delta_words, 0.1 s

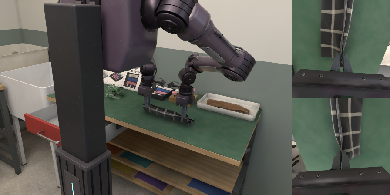R 202 531 1066, 3 100 5, 55 -6 83, 3. L 20 531 1187, 3 100 5, -55 6 -83, 8. Base. Camera 1404, 1 38 92, 100 -2 0

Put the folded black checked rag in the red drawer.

R up 2 tipaway 0 close 3 L up 2 tipaway 0 close 3 B500500500
